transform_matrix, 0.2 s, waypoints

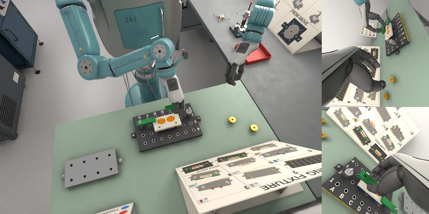R 499 42 124, 0 -1 -100, 100 3 0, 15, tips 15 31 124, 23 61 126, 6 61 125. L 470 297 163, 38 5 -92, -47 87 -15, 38, tips 15 -20 124, 24 -73 125, 6 -73 125. Base. Camera 833 -79 719, -50 9 -86, 26 97 -4
right matrix: -0.034 0.999 -0.004 0.499 0.999 0.034 -0.008 0.042 -0.008 -0.004 -1.000 0.124; gripper: 0.015; thumb: 0.015 0.031 0.124; index: 0.023 0.061 0.126; middle: 0.006 0.061 0.125
left matrix: -0.796 -0.469 0.382 0.470 -0.490 0.870 0.048 0.297 -0.355 -0.149 -0.923 0.163; gripper: 0.038; thumb: 0.015 -0.020 0.124; index: 0.024 -0.073 0.125; middle: 0.006 -0.073 0.125
base: 0.000 0.000 0.000

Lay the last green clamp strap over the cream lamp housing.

right matrix: -0.036 0.999 0.003 0.507 0.999 0.036 -0.001 0.073 -0.002 0.003 -1.000 0.117; gripper: 0.001; thumb: 0.016 0.045 0.120; index: 0.022 0.052 0.123; middle: 0.006 0.054 0.122
left matrix: -0.796 -0.469 0.382 0.470 -0.490 0.870 0.047 0.297 -0.355 -0.150 -0.923 0.163
